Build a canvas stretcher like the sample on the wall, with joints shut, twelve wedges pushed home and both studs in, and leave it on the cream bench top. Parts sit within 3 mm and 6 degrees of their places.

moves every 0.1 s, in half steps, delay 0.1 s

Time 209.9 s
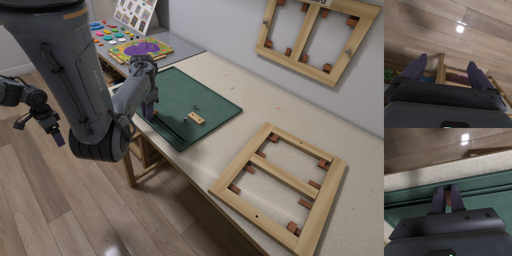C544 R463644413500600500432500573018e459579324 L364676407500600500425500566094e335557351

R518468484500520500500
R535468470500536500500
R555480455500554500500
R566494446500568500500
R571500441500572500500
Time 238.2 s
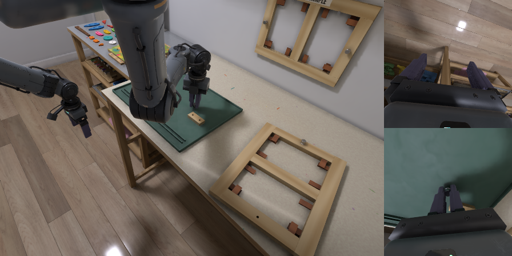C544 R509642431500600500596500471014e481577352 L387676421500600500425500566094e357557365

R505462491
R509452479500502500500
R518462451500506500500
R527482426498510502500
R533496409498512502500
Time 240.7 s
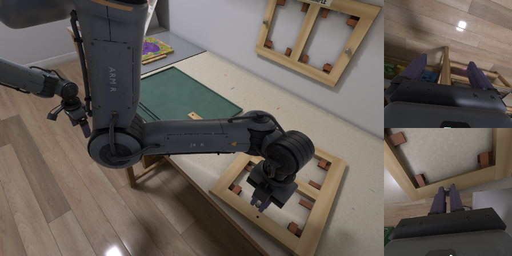C544 R551633316500600501569501428014e468577322 L387677421500600500425500566094e357557365

R503524492
R500516502
hold
hold
hold
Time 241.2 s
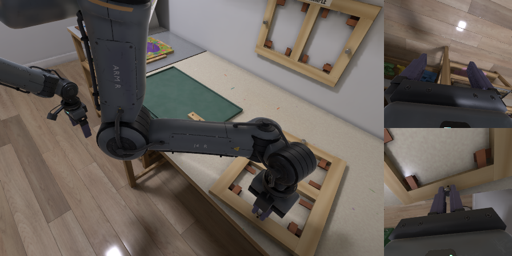C544 R552637314500600501569501427014e471578327 L387676421500600500425500566094e357557365

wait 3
R500502500
R502504500
R502510500
R500516500
R500518502
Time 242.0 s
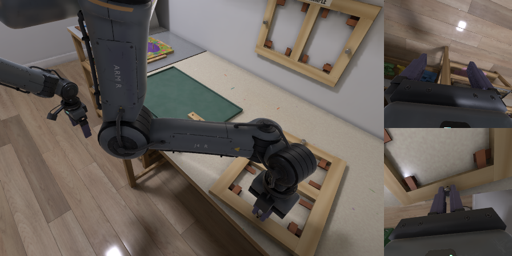C544 R553638314500600501569501427014e471578329 L387676421500600500425500566094e357557365

R500516502
R500510500
R500506500
hold
hold
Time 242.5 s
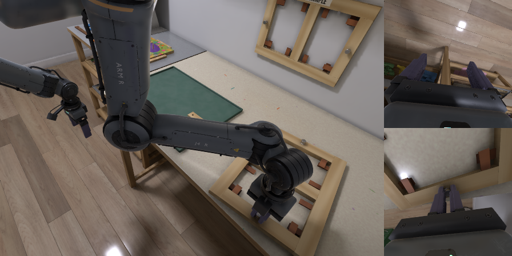C544 R553642314500600501569501427014e472579334 L387676421500600500425500566094e357557365

R500500500500500500512
hold
hold
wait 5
R500496500
R500486500
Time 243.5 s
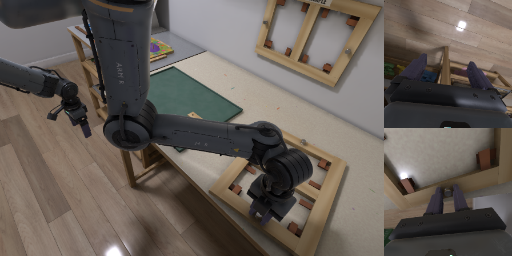C544 R553642314500600501569501427026e472579334 L387676421500600500425500566094e357557365

R500466498
R500448498
R500434498
R500426500500500500500
R500430500
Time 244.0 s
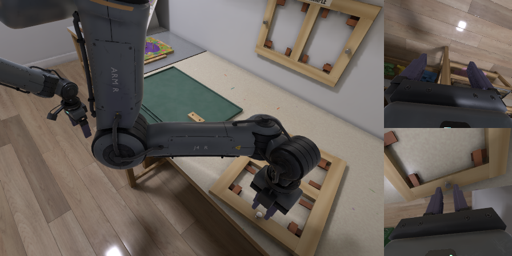C544 R553631314500600500569500427026e470577319 L387676421500600500425500566094e357557365

R500440500500500500540
R500460502500500500540
R500480502502500502540
R500494500502500502540
hold
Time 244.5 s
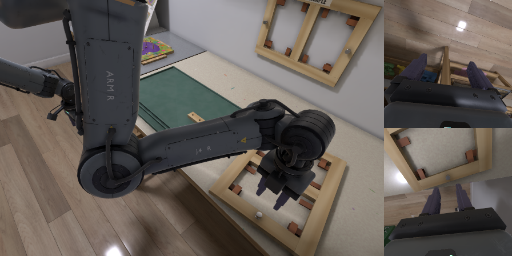C544 R552617314500600500569500427045e471574305 L387677421500600500425500566094e357557365

hold
R500500500
hold
hold
hold
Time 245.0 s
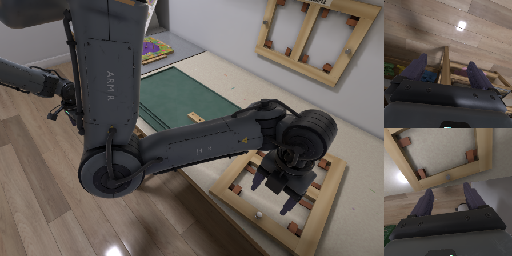C544 R553617314500600500569500427070e471574305 L387676421500600500425500566094e357557365

hold
hold
hold
hold
hold
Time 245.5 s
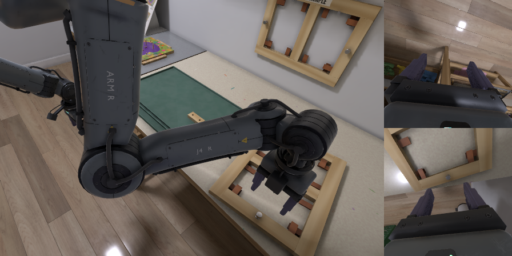C544 R553617314500600500569500427070e471574305 L387676421500600500425500566094e357557365

done
